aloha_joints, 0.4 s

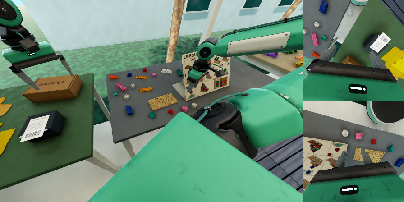R joints 41 131 -52 134 111 -68 10, 262 -522 158, 1 0 -100, 0 100 0, 48. L joints 111 12 -92 75 109 -98 64, 617 -10 290, 0 0 -100, 0 100 0, 110. Torso joints 482. Base. Head -44 48. Camera 110 -57 531, 48 -46 -74, -70 -72 0
[1.936, 0.209, -1.597, 1.315, 1.906, -1.707, 1.125, 1.00, 0.720, 2.289, -0.903, 2.347, 1.930, -1.180, 0.173, 0.43, 0.482, 0.000, 0.000, 0.000, -0.769, 0.836]

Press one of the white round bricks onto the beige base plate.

[1.935, 0.208, -1.598, 1.313, 1.905, -1.707, 1.124, 1.00, 0.735, 2.306, -1.209, 2.355, 1.754, -0.988, 0.099, 0.43, 0.482, 0.000, 0.000, 0.000, -0.769, 0.836]
